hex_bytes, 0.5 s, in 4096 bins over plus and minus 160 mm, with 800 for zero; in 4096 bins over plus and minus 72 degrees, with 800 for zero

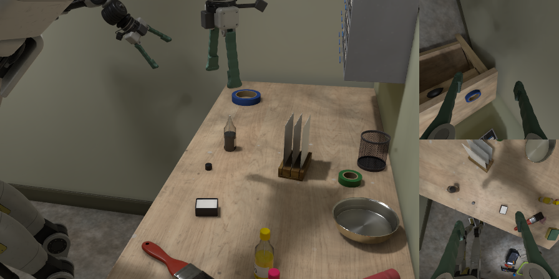R 21 345 1006, 0 100 0, 36 0 -93, 124. L -216 507 1773, 63 73 27, 37 -59 72, 124. Camera 670, -1 46 89, 100 3 0

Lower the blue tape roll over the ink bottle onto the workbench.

8008008008008008000005D08338277A47C88C1000
